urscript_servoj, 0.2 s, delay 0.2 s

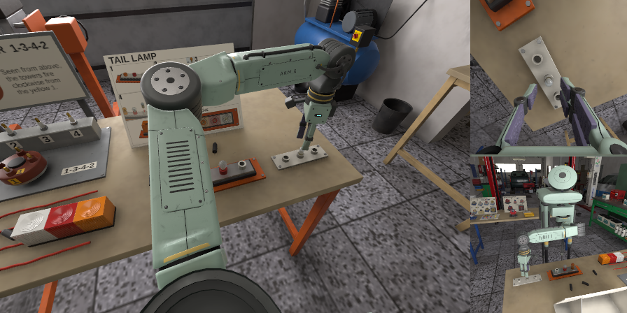R joints -4 109 90 90 -109 -89 30, 630 -367 885, 0 0 -100, 90 -43 0, 42. Torso joints 586. Base. Camera 233 -22 1315, 66 -19 -73, -28 -96 0
servoj([-0.0753, 1.9034, 1.5780, 1.5723, -1.9001, -1.5609, 0.5214])
rq_move(167)
set_torso([0.586])
set_base([0.000, 0.000, 0.0000])

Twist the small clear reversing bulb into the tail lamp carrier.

servoj([-0.0771, 1.8842, 1.5899, 1.5846, -1.8810, -1.5458, 0.5162])
